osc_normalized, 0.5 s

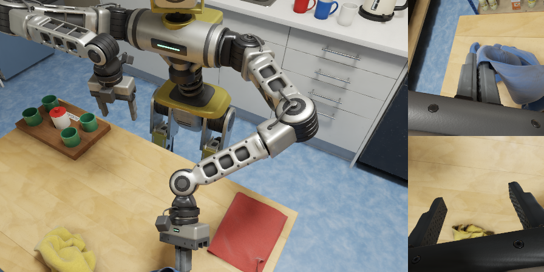R 314 -62 1082, -1 0 -100, -22 98 0, 77. L 618 286 975, 71 30 -63, -8 -86 -50, 2. Base. Camera 832 422 1691, -64 -27 -72, -40 92 1

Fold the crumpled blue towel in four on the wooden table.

[0.025, -0.042, 0.027, 0.028, 0.125, -0.277, -0.40, -0.079, -0.065, 0.162, -0.176, 0.116, 0.244, 1.00, 0.000, 0.000, 0.000]
